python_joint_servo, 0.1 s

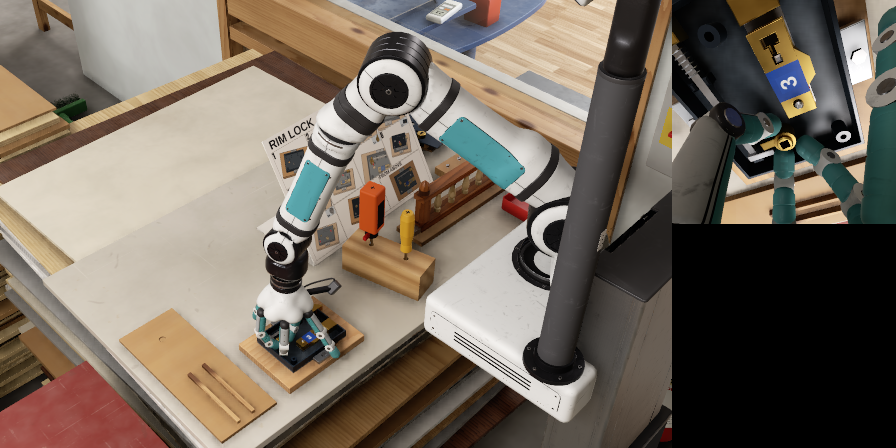R joints -32 47 112 14 18 -82, 459 268 38, 0 9 -100, -19 98 9, 18, tips 0 -18 146, 100 -32 140, 11 15 146, -9 12 145, -89 -29 145. Torso joints 885. Base. Camera -429 1007 1303, 54 -54 -64, -71 -71 0
arm.servo_j([-0.551, 0.817, 1.958, 0.236, 0.322, -1.435])
arm.gripper.move(0.018)
arm.move_thumb(0.000, -0.018, 0.146)
arm.move_index(0.100, -0.032, 0.140)
arm.move_middle(0.011, 0.015, 0.146)
arm.move_ring(-0.009, 0.012, 0.145)
arm.move_little(-0.089, -0.029, 0.145)
torso.move(0.885)
base.move(0.000, 0.000, 0.000)

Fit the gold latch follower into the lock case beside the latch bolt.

arm.servo_j([-0.551, 0.803, 1.963, 0.229, 0.331, -1.427])
arm.gripper.move(0.021)
arm.move_thumb(0.000, -0.017, 0.146)
arm.move_ring(-0.012, 0.016, 0.147)
